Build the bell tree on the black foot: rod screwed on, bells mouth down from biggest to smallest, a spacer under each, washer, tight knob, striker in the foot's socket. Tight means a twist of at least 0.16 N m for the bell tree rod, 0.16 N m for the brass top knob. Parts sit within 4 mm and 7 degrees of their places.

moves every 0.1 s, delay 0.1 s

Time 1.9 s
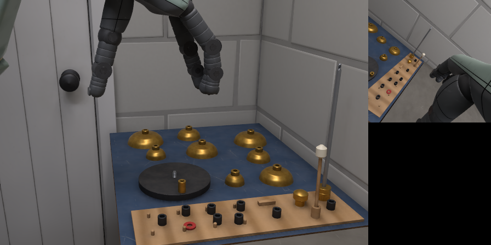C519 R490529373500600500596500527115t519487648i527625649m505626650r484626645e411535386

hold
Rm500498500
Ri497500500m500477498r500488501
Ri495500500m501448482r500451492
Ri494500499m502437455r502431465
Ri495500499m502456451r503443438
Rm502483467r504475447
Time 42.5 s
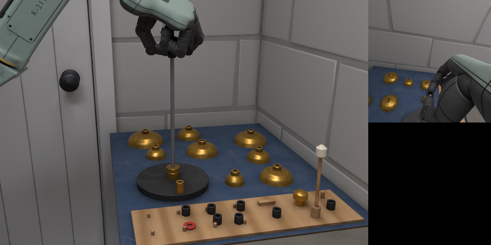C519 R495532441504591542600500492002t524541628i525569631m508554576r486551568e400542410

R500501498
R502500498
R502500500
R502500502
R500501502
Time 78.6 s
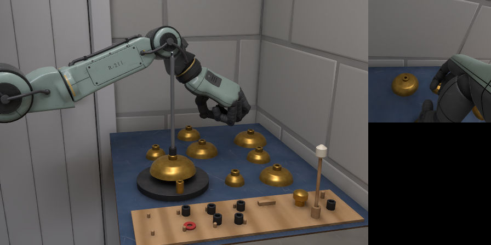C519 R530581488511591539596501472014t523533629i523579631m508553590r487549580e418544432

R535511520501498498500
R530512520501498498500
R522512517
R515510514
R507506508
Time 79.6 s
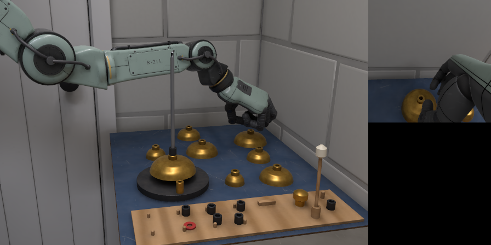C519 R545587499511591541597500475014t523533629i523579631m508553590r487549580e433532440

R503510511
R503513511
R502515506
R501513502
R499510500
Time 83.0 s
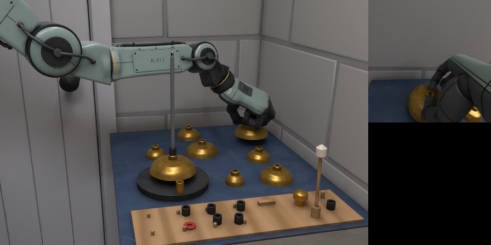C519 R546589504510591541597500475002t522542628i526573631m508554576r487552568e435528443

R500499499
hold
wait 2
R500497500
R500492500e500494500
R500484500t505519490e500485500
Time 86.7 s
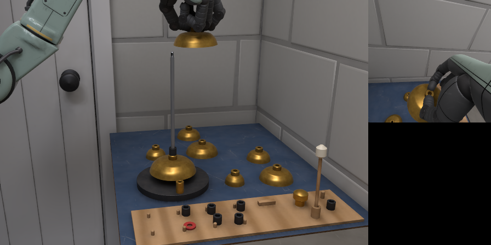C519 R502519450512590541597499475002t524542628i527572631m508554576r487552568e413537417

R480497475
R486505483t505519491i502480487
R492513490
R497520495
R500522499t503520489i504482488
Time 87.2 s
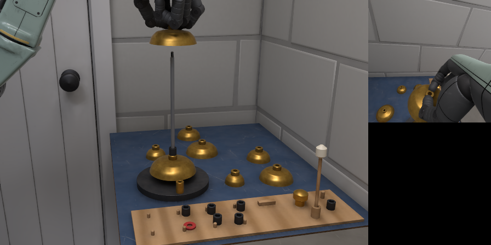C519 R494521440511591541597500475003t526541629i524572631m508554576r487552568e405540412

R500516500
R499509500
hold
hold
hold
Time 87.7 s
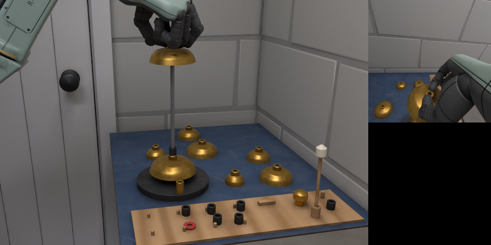C519 R494528440510591541597500475003t526541629i524572631m508554576r487552568e401542412

R500503499
R499508499
R500509500
R501507501
R500504501
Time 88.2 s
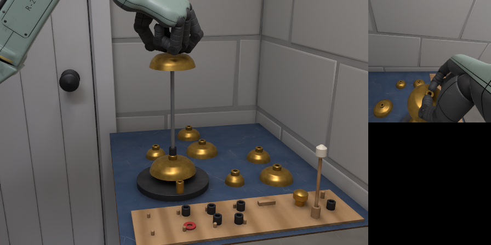C519 R494531440510591541597500475003t526541629i524572631m508554576r487552568e398542411

R498502501
R497501500
R498500498
R500499497
R501499497t501520489i504481488
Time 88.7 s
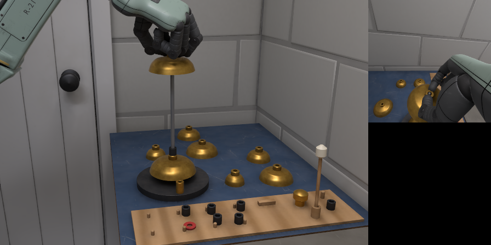C519 R494532440510591541597500475003t526541629i524572631m508554576r487552568e397543411

R502499499
R502500500
R501501500
R499502500
R499502499
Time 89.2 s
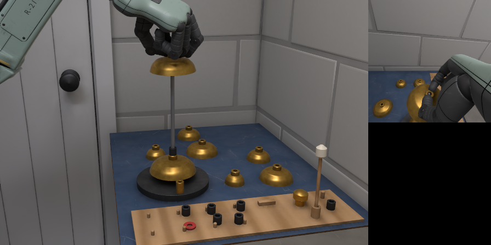C519 R494533440510591541597500475003t526541629i524572631m508554576r487552568e397543411

hold
hold
R500511500
R500523500
R499533499
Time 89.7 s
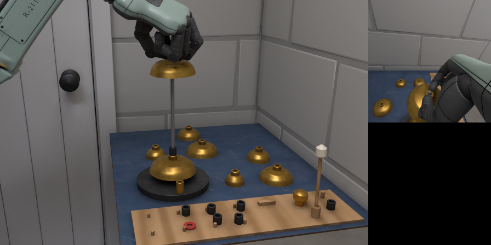C519 R494537440510591541597500475003t526541629i524572631m508554576r487552568e393544411

R499539499
R499543499
R500544499
R500545499t500520489
R499544499
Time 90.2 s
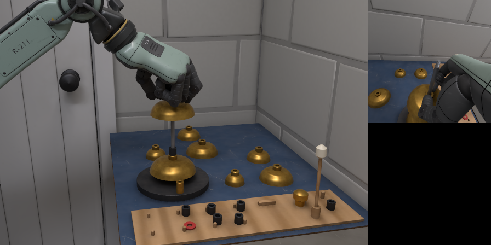C519 R494560440510591541597501475003t526541629i524572631m508554576r487552568e380546409

R499539500
R500533500
R500523499
R499514499
R499506499
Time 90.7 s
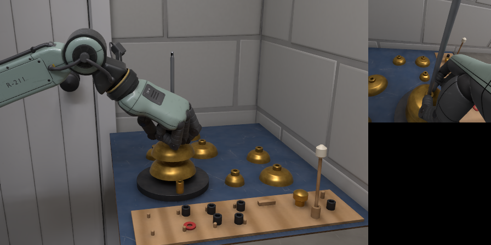C519 R494578440510591541597500475003t526541629i524572631m508554576r487552568e375546408

hold
hold
R500499500t499510495i502490495
Rt499500500i500499500
R500498499t500499500i500501500
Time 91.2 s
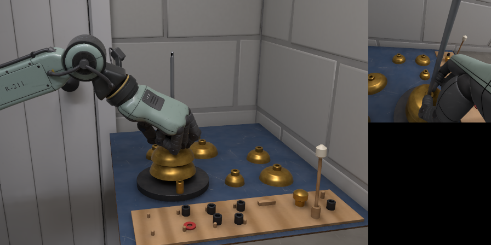C519 R494579440510591541597500475003t525541629i524572631m508554576r487552568e374546408

R500498498
R499498496t501499500i500501500
R498497493t500499500i500501500
R497495488t500495500i499505500m500500501r500500501
R495494481t498494500i499505500m500499506r500498505
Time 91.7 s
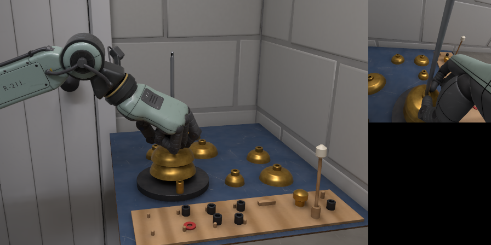C519 R494577437511591541597500475006t526539629i524574631m508554576r487552568e374546408

R494495475500503500500t497495499m500500507r500499506
R495497471500507500500i500502499m500500507r500499506
R497501470500512500500m500500507r500499506
R498505471500515500500t499500500m499499506r500498505
R499508474499517500500r500498504
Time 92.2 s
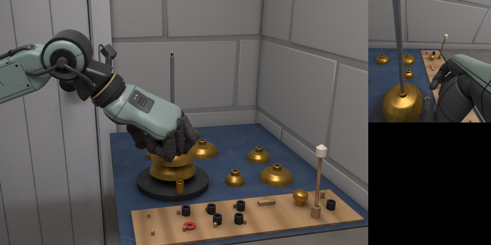C519 R491576422516590540593500462014t523533628i523579630m508553587r487550577e368546407

R501509476499517500500m500500502r500499502
R501510479500517500500
R502511480500518500500
R504512482499517500500
R505513484499516500500
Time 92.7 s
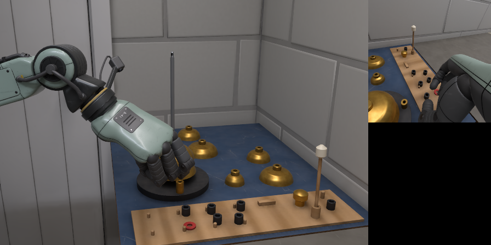C519 R493582409528590533575501434014t522534629i523580630m508552590r487548580e366546407

R507515488499515500500
R510516493499512500500
R511514498500508500500
R509511502500504500500
R504506502499502500500
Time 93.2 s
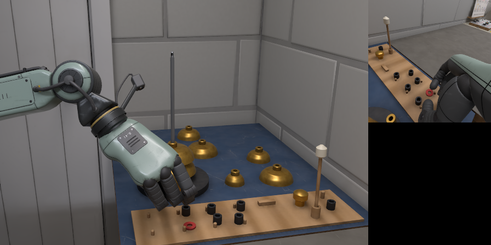C519 R498590405534590526559500419014t522534629i523580630m508552590r487548580e371546407

hold
R500500500
hold
R501501501t500501500i500499500
R506506504t500502500
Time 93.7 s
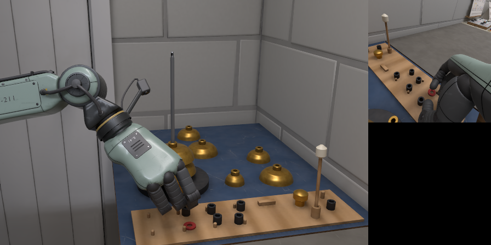C519 R498591405535591524558500419013t522534629i523580630m508552590r487548580e372546407

R510511507t500504499i500496499m500500497r500500498
R508514506t499500500i500499500m499500500r500501500
R504515503t500502499i500497499m500500499r500500499
R502512501t500498501i500501501m500500502r500500501
R500508500
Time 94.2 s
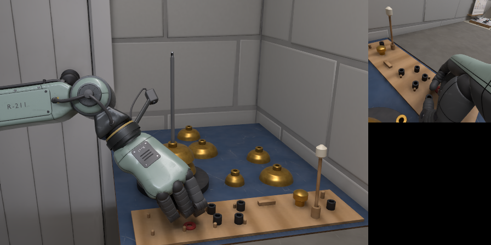C519 R502597407535591524558500419009t522536628i524577630m508552588r487549579e376546408

R499505500m500500501
hold
R500500500
hold
Rt500502500i500498500
Rt500505500i500495500
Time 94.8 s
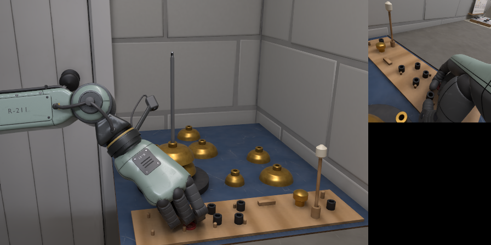C519 R502599407535591524558500419011t522535629i523578631m508552590r487549580e375546408

Ri500495500
Ri501495500
Ri501495500
Rt500501500i501495500
Rt500498499i500499499
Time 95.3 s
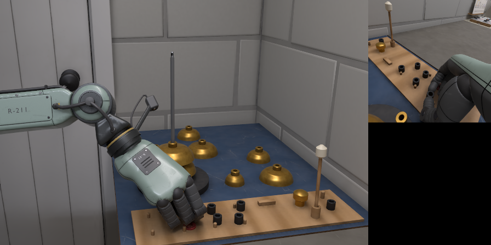C519 R502599407535591524558500419003t522539629i525570631m508552590r487549580e375546408

Rt500501498i500497498m500500499r500500499
Rt501505497i501495497m500499496r500500496
Rt501508496i501493496
R500499500t501507497i501494497m500500496r500500496
R500496500t501508498i501492497m500500496r500500497
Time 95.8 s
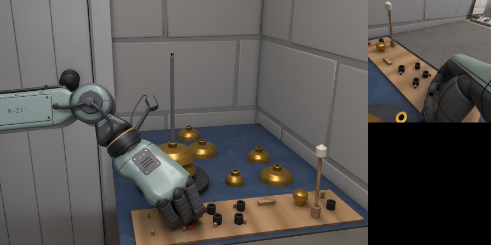C519 R502599407535591524558500419002t522540627i524569630m508552585r487549575e375546408

R500492500m500500496r500500497
R500485500t501508497m500500496r500501497
R500479500m500500496r500501497
R500471502500498500500
R499464506500496500500m500501497r500501497
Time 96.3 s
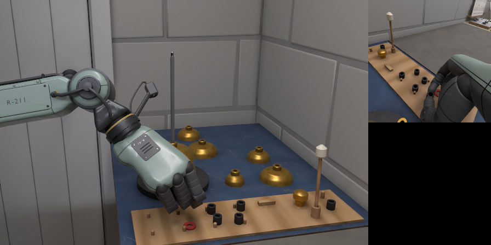C519 R502589408535591525559499419001t522540628i524569631m508552579r487550571e375546408

R498459510500494501500
R497456513500492501500
R496454515500490500500m500501498r500501499
R496454517501489500500
R496454518501488501500
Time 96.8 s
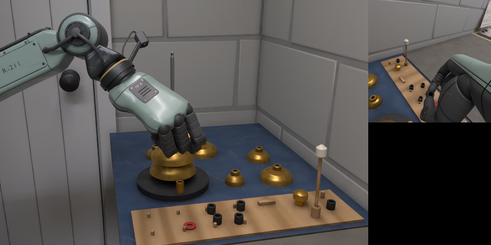C519 R500564415530591530571499429002t522540628i524569631m508554576r487551568e378546408

R496455518500488501500
R496455519500488500500
R496455520501488500500
R496456520501488501500
R497457521500487501500
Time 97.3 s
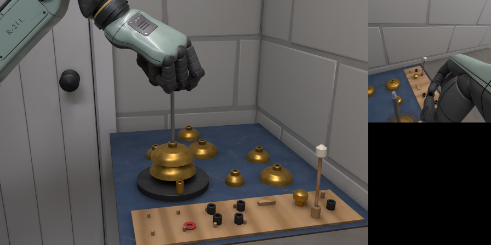C519 R497539426523591536585500447002t522540628i524569631m508554575r487551568e390544410

R497461522500488501500
R498467522500489501500
R499477521500491500500
R500487519501493500500
R500498514501494501500
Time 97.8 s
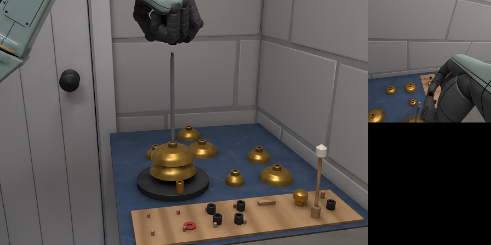C519 R495524437516591539593499463002t522540628i524569631m508554575r487551568e403541413

R500506509
R500509504500498500500
R499509501t501508497i502491495
R500505500
R500502500
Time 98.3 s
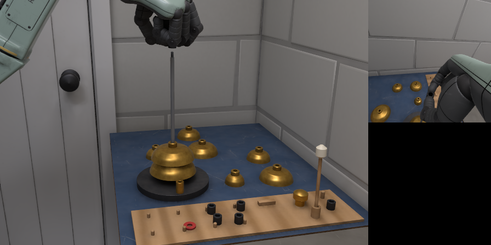C519 R495527440514591540594500467002t522540628i525569631m508554575r487551568e401542413

hold
hold
R500505500
R499509500
R500510500
R501508500
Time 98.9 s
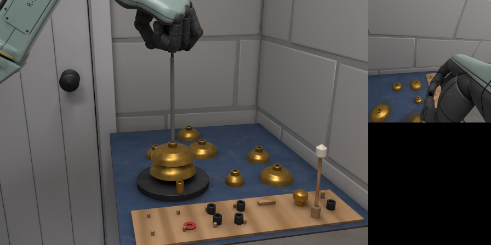C519 R495530440514591540594500467002t522540628i525569631m508554575r487551568e398542412

R500505501
R499502501
R498501500
R498500498
R500500497
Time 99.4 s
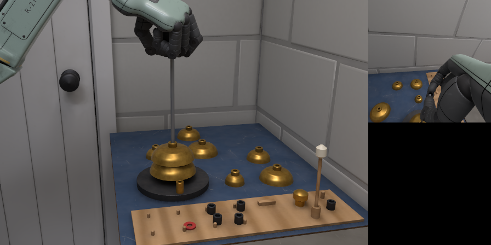C519 R495532440514591540594500467002t522540628i525569631m508554575r487551568e397543412

R501500498
R502500500
R502500501
R501502501
R499503500
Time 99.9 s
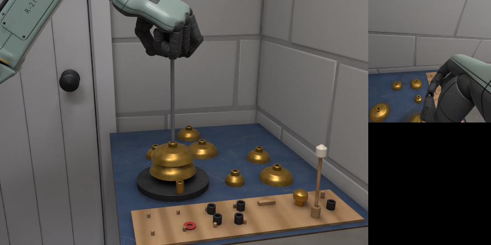C519 R495532440514591540594500467002t522540628i525568631m508554575r487551568e397543412

hold
hold
R500500500
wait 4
R500501500
hold
hold
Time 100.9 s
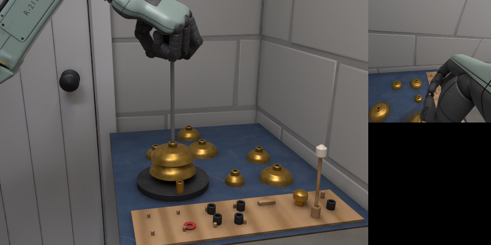C519 R495533440514591540594500467002t522540628i525568631m508554575r487551568e396543412

hold
R500514500
R500529500
R500541500
R500547500
R500551500
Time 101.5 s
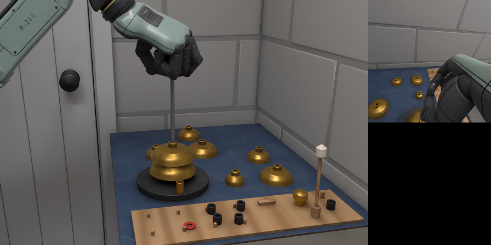C519 R495547440514591539594500467002t522540628i525568631m508554575r487551568e386545410

R500551500
R500548500
R500542499
R499531499t502508497
R499519500
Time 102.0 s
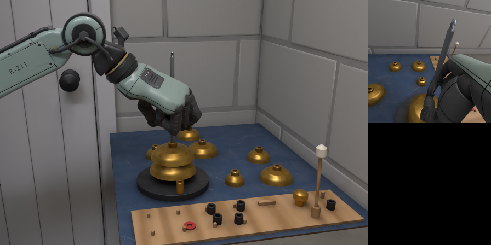C519 R495573440513591540594500467002t522540628i525568631m508554575r487551568e376546408

R500509500
hold
hold
Rt501506498i501494497
R500500500t500502499i500498499
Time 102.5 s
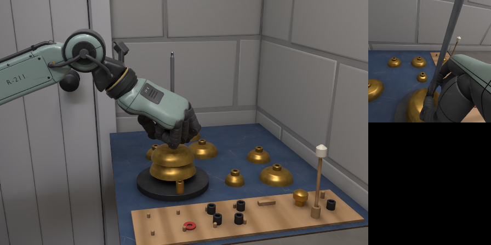C519 R495576440514591540594500467002t523540628i525568631m508554575r487551568e375546408

R500499500t500499500i500501500
R500499499
R499498496t500499500i500501500
R498497493t500499500
R496495488t500497500i500503500
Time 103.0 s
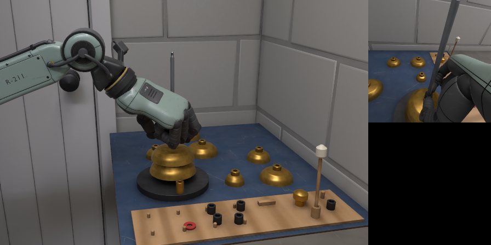C519 R495575438514591540594500467005t523538629i525570631m508554575r487551568e374546408

R492493484t500494501i499508500m500499504r500499503
R485490486499501501500t500494501i499509500m500499507r500498507
R478488494497502501500t500498500m500501508r500497508
R471486505495504502500m500500507r500499507
R466487515495504502500m500500506r500500505
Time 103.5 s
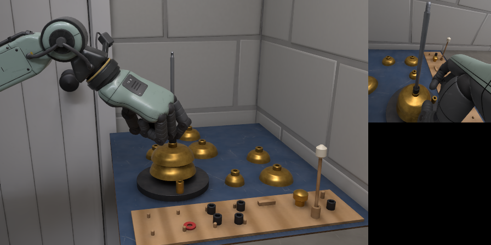C519 R483569435514593534593500462015t523532629i524580631m508553585r487549577e367546407

R468490523495504502500i499500500m500499505r500500503
R473493528496503503500
R482499531497501502500
R494504532499500501500
R507509534
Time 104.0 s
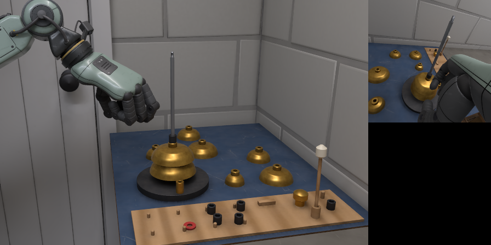C519 R472567448514595528591499459014t523533629i523580631m508552589r487548579e364546404

R518512535502499500500
R527514533503498499500
R533515530504497499500
R537515527504497499500
R538516524504497498500
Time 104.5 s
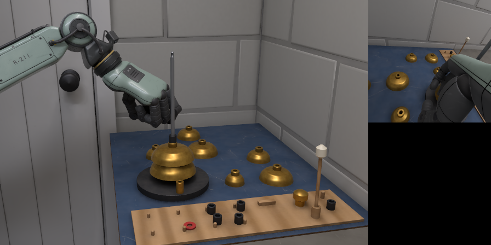C519 R488575466513593533593501462014t523533629i523580631m508552589r487548579e379546413

R539517521504498498500
R539518520503498498500
R534517518503498498500
R528516516503499498500
R520513513
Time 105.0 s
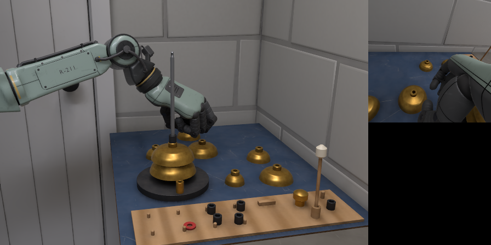C519 R507585478513591539594501466014t523533629i523580631m508552589r487548579e394543421

R512509510501499499500
R506505505
hold
hold
hold
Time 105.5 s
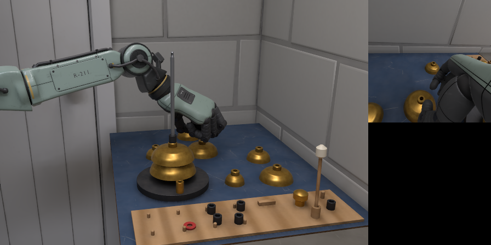C519 R511588480514591540594500467014t523533629i523580631m508552589r487548579e398542422

R502506506
R504512512
R503514510
R502514505
R500512502
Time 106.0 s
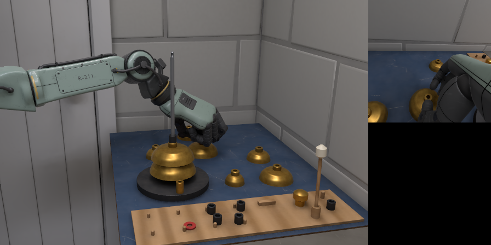C519 R512594484514591540594500467014t523533629i523580631m508552589r487548579e400541424

R500509500
R500505499
hold
Rt499501500
hold
Rt499502500i500498500
Rt500505500i501495500
hold
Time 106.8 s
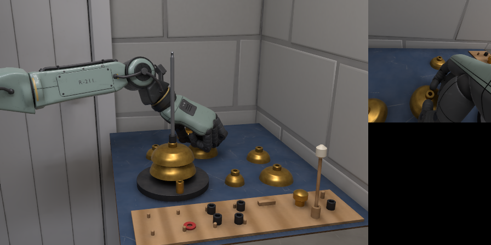C519 R512596484514591540594500467011t523534629i523577631m508552589r487548579e400540425

Ri501495500
Ri500495500
Rt499502500i500495500
Rt499502500i499501500
Rt499500500i500501500
Rt500505497i501492496m500500499r500500499
Rt501512494i503484492m500500496r500500496
R499501500t502517491i504480489
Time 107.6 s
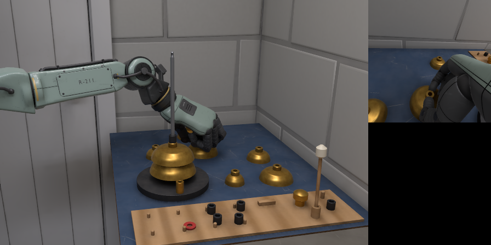C519 R512596484514591540594500467004t523539627i524572630m508552588r487548579e400540425

R499498500t502517492m500500496r500500496
R499493500t502518491m500500496r500500497
R500484500t501515493i503484491m500500496r500500497
R500477500t500510496i502488494m500500496r500501497
R499467496i500489494m500500496r500501497
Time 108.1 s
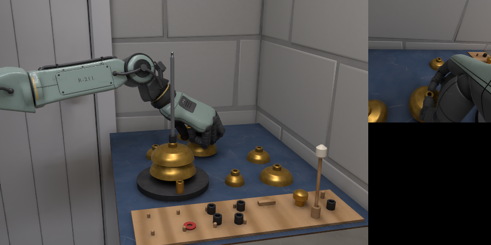C519 R512591484514591540594500467003t523539628i529570631m508552581r487549573e399541424

R497459492t501512495i498488493m500500496r500501497
R495453488t502514493i501486491r500501497
R494451485500500500500t502516492i503484490m500501498
R493450482t502518491i503482489r500502498
R492451481i499481488m500501499
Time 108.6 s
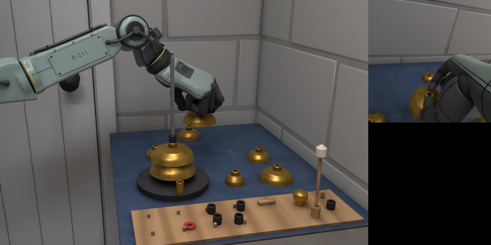C519 R509567478515590540594499467002t522540628i533569631m508553576r487550568e398541422

R492451480t505520490i495482489
R492451479i499480488
R492451478
R491452477
R491453475
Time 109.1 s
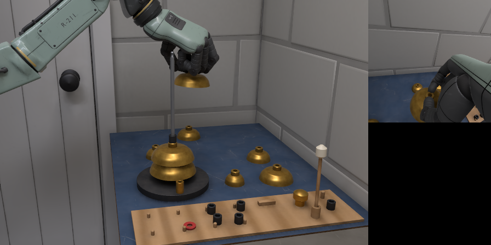C519 R505540467515590540594499466004t522539629i524570632m508554576r487552567e403540421

R491455474
R489459470
R487466465
R486477464
R487490466
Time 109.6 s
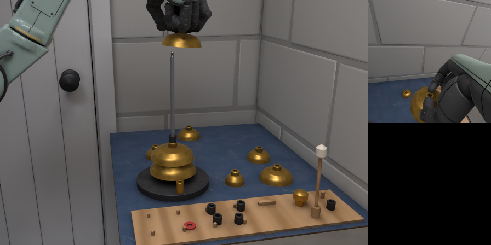C519 R498519450515590540594499467004t523539629i524570632m508554576r487552567e410538418

R490502475
R494510484
R497517493
R499521498
R500517500
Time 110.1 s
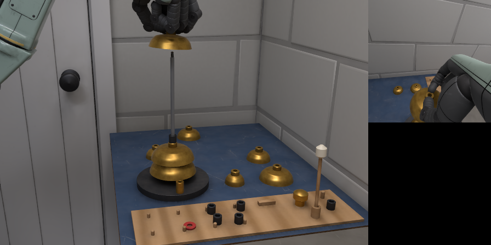C519 R494523440514591540594500467004t523539629i524570632m508554576r487552567e402541413

R500511499
R500505499
hold
hold
R500499500503500496500
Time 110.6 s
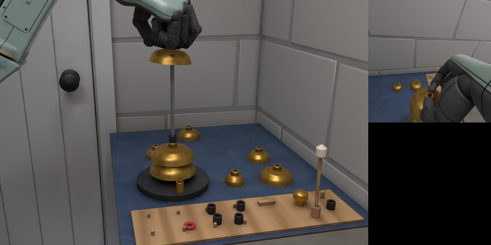C519 R494528440514591540594500467004t523539629i524570632m508554576r487552567e400542413

R501500500505500493500
R500504500
R499506500501501498500
R500508500
R502508501
